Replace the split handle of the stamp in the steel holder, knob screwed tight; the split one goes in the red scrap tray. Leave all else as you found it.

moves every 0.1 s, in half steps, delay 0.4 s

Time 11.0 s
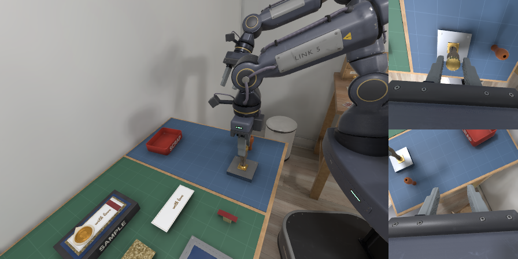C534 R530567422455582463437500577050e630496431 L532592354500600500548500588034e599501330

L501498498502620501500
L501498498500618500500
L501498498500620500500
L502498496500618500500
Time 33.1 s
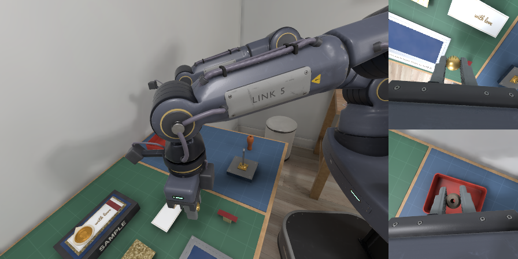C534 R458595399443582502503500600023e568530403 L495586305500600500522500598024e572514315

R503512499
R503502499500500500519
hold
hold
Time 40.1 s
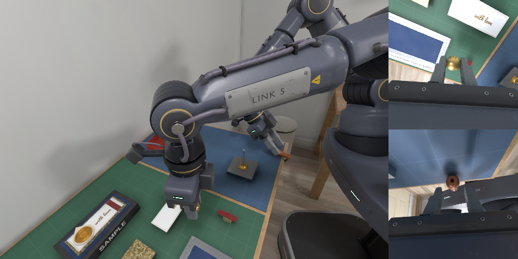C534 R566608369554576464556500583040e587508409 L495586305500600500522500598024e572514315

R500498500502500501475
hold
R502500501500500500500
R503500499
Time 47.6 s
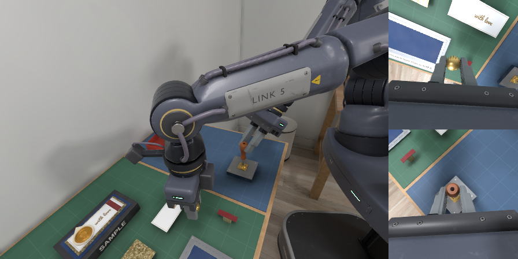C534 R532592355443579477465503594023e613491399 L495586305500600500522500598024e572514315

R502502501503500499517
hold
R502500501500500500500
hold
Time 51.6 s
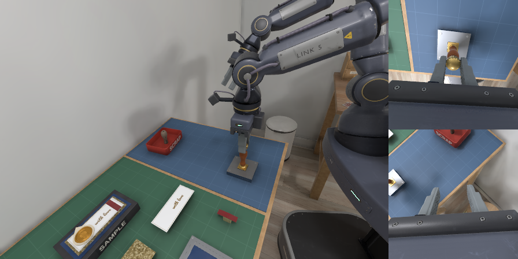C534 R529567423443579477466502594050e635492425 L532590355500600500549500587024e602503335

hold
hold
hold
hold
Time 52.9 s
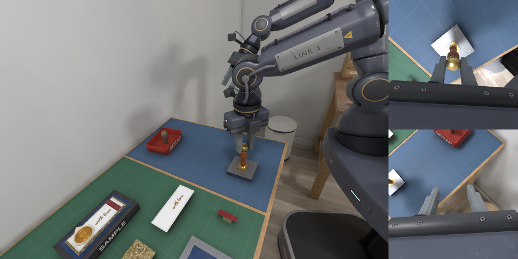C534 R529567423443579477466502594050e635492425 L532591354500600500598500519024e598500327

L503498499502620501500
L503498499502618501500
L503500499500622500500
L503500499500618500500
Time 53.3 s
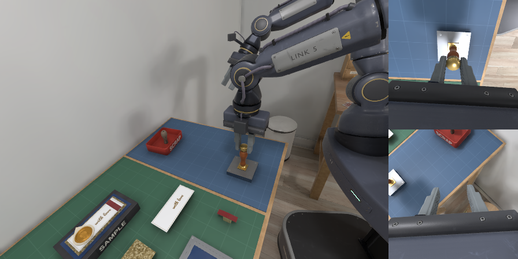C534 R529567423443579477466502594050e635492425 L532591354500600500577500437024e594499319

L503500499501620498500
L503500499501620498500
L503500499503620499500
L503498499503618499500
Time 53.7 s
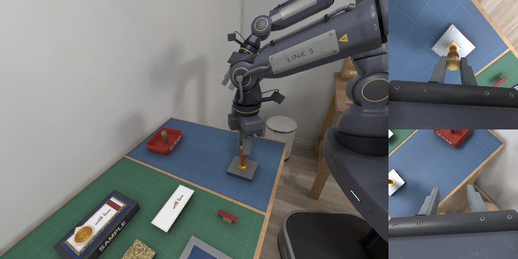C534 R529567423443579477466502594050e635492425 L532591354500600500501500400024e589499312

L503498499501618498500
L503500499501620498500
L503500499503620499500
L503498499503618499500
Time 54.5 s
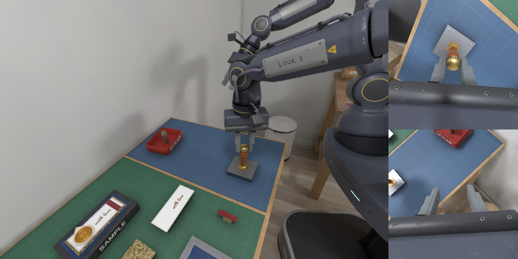C534 R529567423443579477466502594050e635492425 L532591354500600500401500516024e580503300

L504498497501618498500
L501498498501618498500
L501498498500620500500
L501498498502620501500
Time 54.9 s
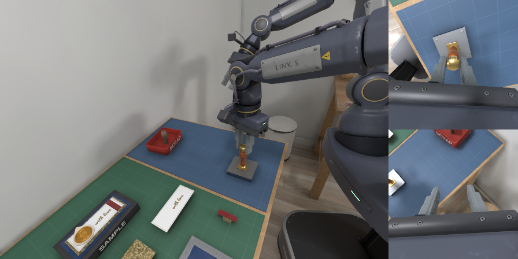C534 R529567423443579477466502594050e635492425 L532591354500600499440501580024e576506296

L501498498502612501510
L501498498500572500500
hold
L503498499500504500500
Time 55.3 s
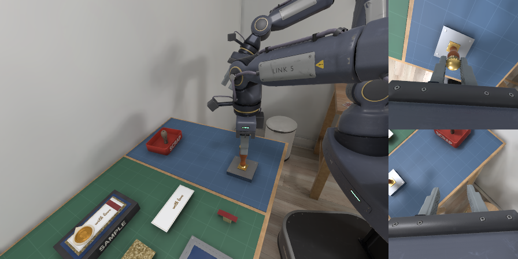C534 R529567423443579477466502594050e635492425 L532591354500600499533501594024e572510291

hold
hold
L501500498
hold
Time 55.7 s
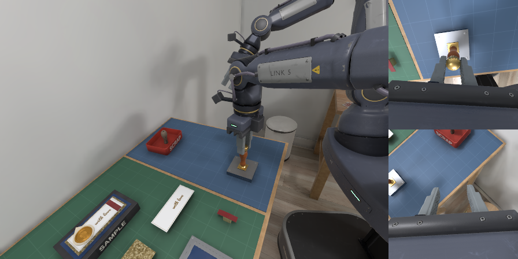C534 R529567423443579477466502594050e635492425 L532591354500600499569500572028e569512289

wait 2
L503498499502452501500
L503498499500404500500
L503498499500380500500
L501498498500382500500
L501498498500380500500
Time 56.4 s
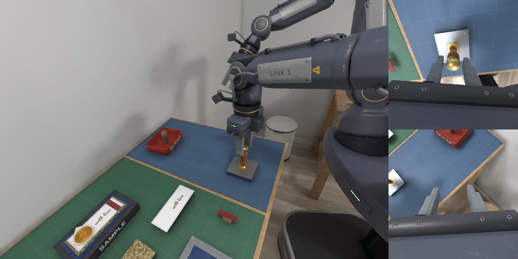C534 R529567423443579477466502594050e635492425 L532592354500600499569500572034e569512289

L503498499500378500500
L503498499499382502500
L503500499499378502500
L503500499500382500500e522486528
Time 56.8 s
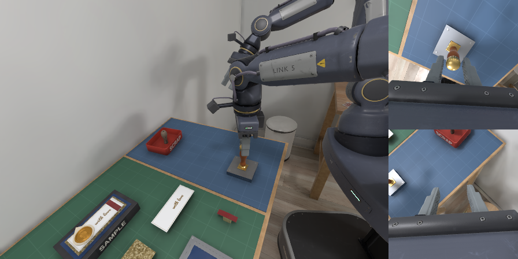C534 R529567423443579477466502594050e635492425 L532592354500600500500500600034e573509292

L501498498500382500500
L501496498500380500500
L501498498500380500500
L501500498500382500500
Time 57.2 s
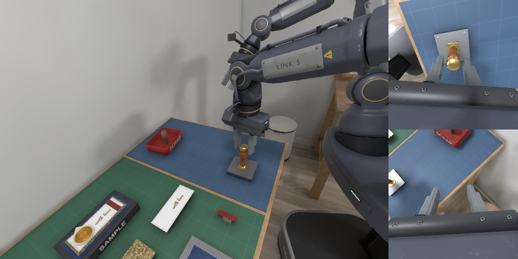C534 R529567423443579477466502594050e635492425 L532592354500600499422500563034e577505297

L503500499500380500500
L503498499500382500500
L503498499500380500500
L501498498500380500500
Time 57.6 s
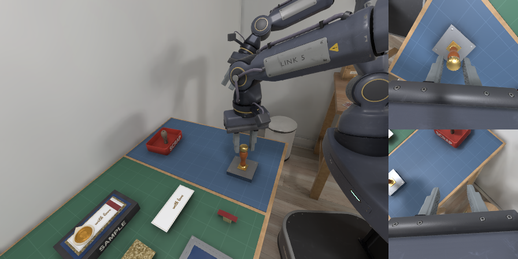C534 R529567423443579477466502594050e635493425 L532591354500600500402500481034e582502302

L501500498500380500500
L501500498500382500500
L501498498500380500500
L504498497500380500500
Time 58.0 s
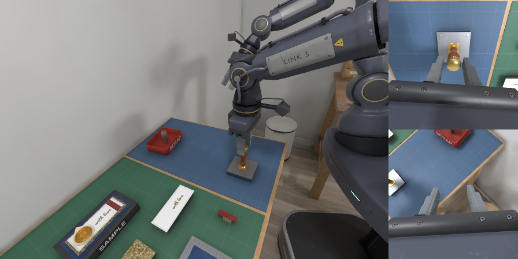C534 R529567423443579477466502594050e635493425 L532591354500600500451500413034e586500308

L504498497499380502500
L501500498499380502500
L501500498500380500500
L501498498500380500500
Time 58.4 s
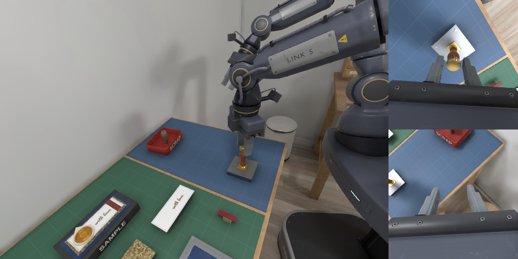C534 R529567423443579477466502594050e635493425 L532592355500600500535500406034e590500314

L501498498500382500500e524506542
L501500498500384500500
L502498496500382500500
L502498496499378502500
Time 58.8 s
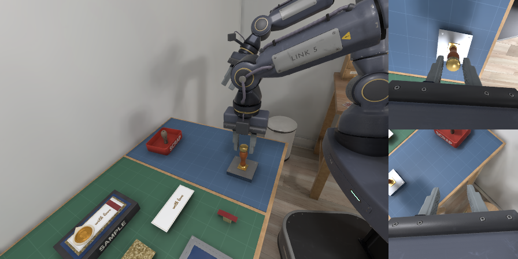C534 R529567423443579477466502594050e635493425 L532592354500600500595500468034e595500321

L504500497499388502479e523518546
L503500499500430500500
L501498498500474500500
L501498498500496500500
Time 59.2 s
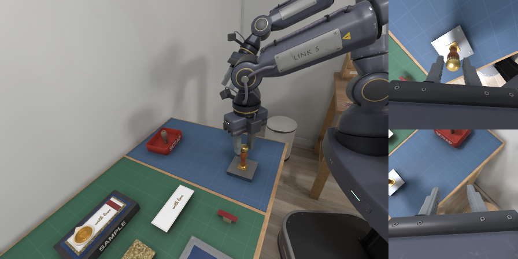C534 R529567423443579477466502594050e635492425 L532591354500600500586500551034e599501330

hold
hold
hold
hold
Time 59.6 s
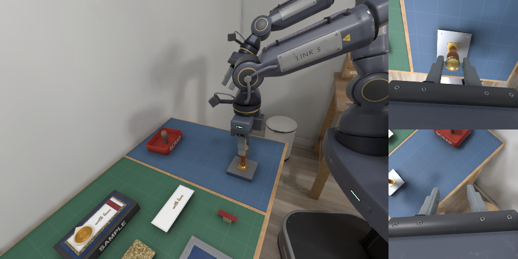C534 R529567423443579477466502594050e635492425 L532591354500600499548500588034e602504336

L501500498502548501500
L501500498502596501500
L501500498500618500500
L503500499500620500500
L501500498501618498500
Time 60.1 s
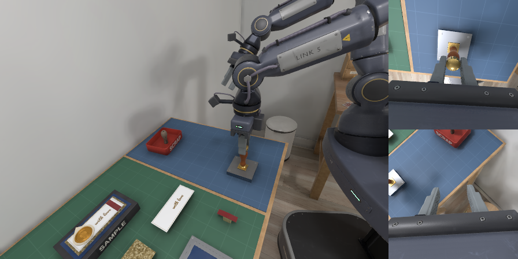C534 R529567423443579477466502594050e635492425 L532591354500600499548501588024e602504336

L501500498503618499500
L503500499503622499500
L503500499502622501500
L503500499500620500500e480498471
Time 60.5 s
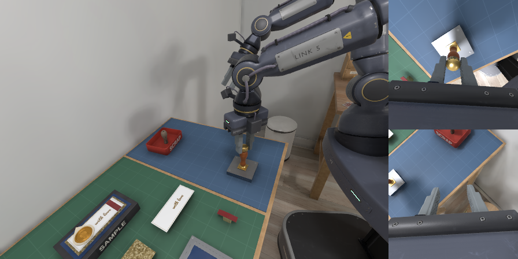C534 R529567423443579477466502594050e635492425 L532591355499600499596501528024e599501328

L503500499501618498500
L503500499501620498500
L503500499501620498500
L503500499500618500500
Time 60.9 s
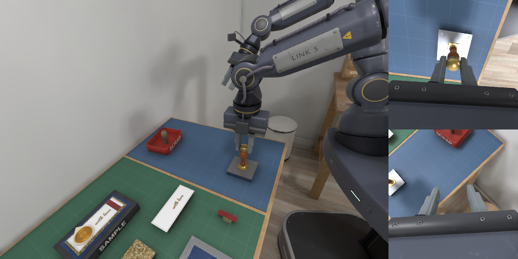C534 R529567423443579477466502594050e635492425 L532592354499600500583501445024e594499320

L503500499502620501500
L503500499503618499500
L501500498501620498500
L503500499500618500500
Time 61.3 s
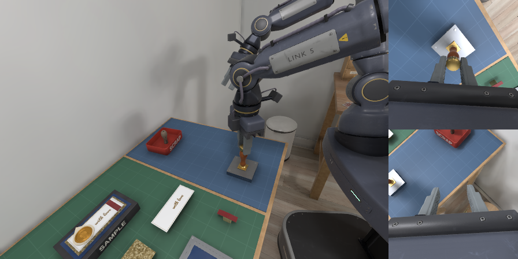C534 R529567423443579477466502594050e635492425 L532592354500600500512500401024e590499313

L503500499500620500500
L503500499501620498500
L503500499501618498500
L503500499503620499500
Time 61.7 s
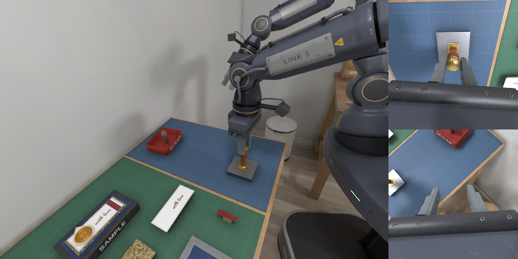C534 R529567423443579477466502594050e635492425 L532592354500600500432500427024e585501307

L503500499503618499500
L503500499501620498500
L503498499500618500500
L503498499500618500500
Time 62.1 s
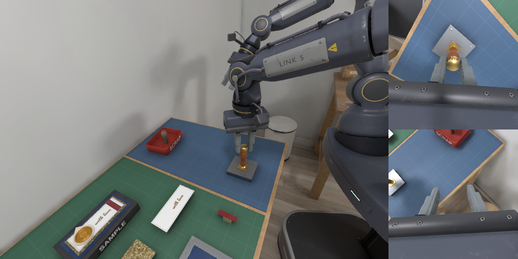C534 R529567423443579477466502594050e635492425 L532592354500600499400500506024e581503301

L503500499500618500500
L501500498501620498500
L501500498501622498500
L501500498503620499500
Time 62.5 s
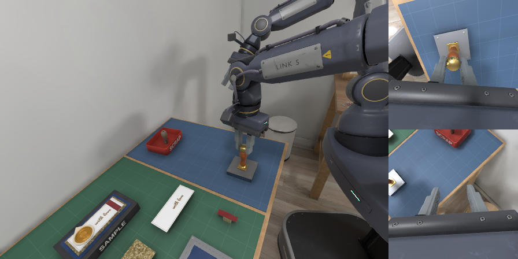C534 R529567423443579477466502594050e635492425 L532592354500600499440501580024e576506296

L503498499502610501510
L503498499502572501500
hold
L503498499500504500500
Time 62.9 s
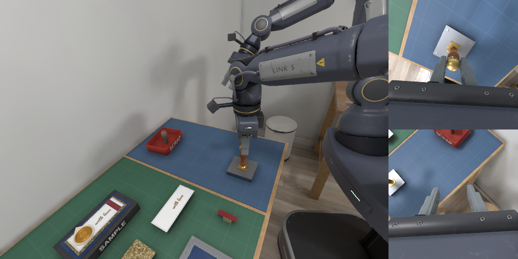C534 R529567423443579477466502594050e635492425 L532592354500600499523501597024e572509292

hold
hold
hold
hold
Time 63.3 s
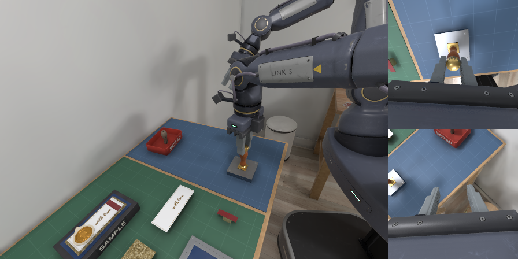C534 R529567423443579477466502594050e635492425 L532592354499600500569501572024e570512289

hold
L501500498500452500500
L501500498500402500500
L503498499500384500500
L503498499500382500500
L501498498500378500500
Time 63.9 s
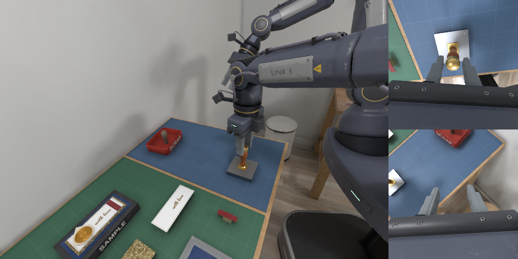C534 R529567423443579477466502594050e635492425 L532592354500600499569501572034e570512289

L501498498500378500500e523480526
L501498498499382502500
L503498499499380502500
L503500499500380500500
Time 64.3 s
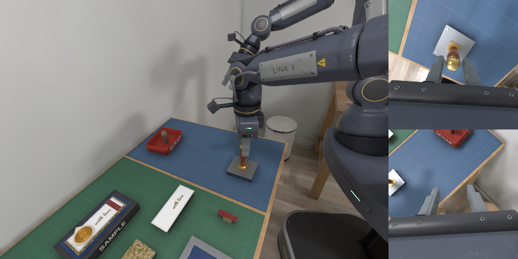C534 R529567423443579477466502594050e635492425 L532592354500600499500501600034e573508293

L503500499500380500500
L501498498500382500500
L501498498500378500500
L501498498500378500500
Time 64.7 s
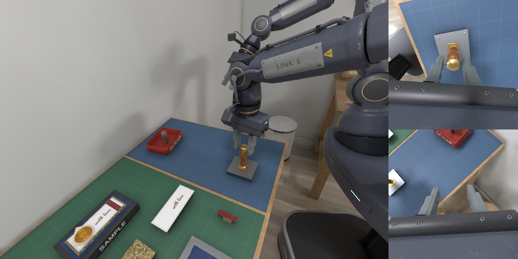C534 R529567423443579477466502594050e635492425 L532592354500600499423501564034e578504298

L503498499500380500500
L503498499500382500500
L503500499500380500500
L501500498500382500500
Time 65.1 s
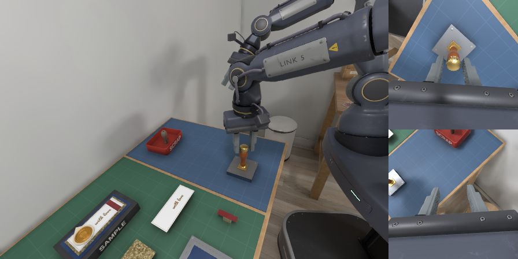C534 R529567423443579477466502594050e635492425 L532592354501600500402501481034e582502303

L502498496500382500500
L502498496500382500500
L503500499500380500500
L503500499500380500500
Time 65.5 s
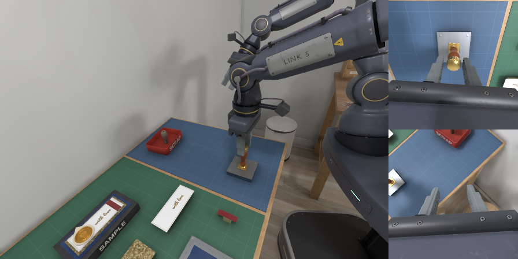C534 R529567423443579477466502594050e635492425 L532592355501600500451501413034e586500309

L501498498500382500500
L501498498500380500500
L501498498500380500500
L501498498499380502500e526508543
